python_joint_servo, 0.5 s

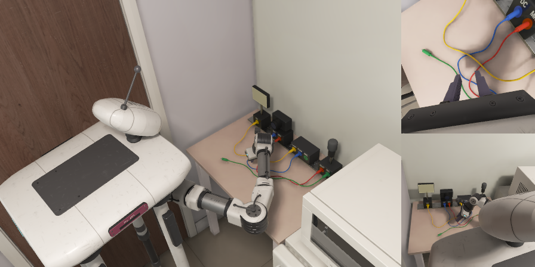R joints 79 89 -87 120 102 -69 -24, 680 -45 64, 20 40 -89, 89 -45 -1, 32. Torso joints 505. Base. Camera -215 -918 1378, 43 61 -67, 73 -67 -14
arm.servo_j([1.379, 1.558, -1.513, 2.101, 1.776, -1.199, -0.412])
arm.gripper.move(0.032)
torso.move(0.505)
base.move(0.000, 0.000, 0.000)

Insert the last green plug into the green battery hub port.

arm.servo_j([1.225, 1.565, -1.521, 2.154, 1.853, -1.232, -0.591])
torso.move(0.501)
